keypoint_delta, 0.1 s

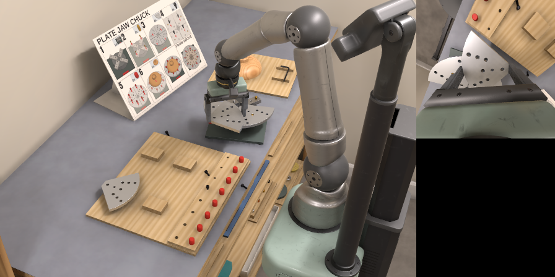R 58 1086 1397, 0 100 -1, -96 0 -26, 102. Base. Camera 1205, 0 65 76, 100 0 0

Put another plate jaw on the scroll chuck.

R529496541487500510513500493
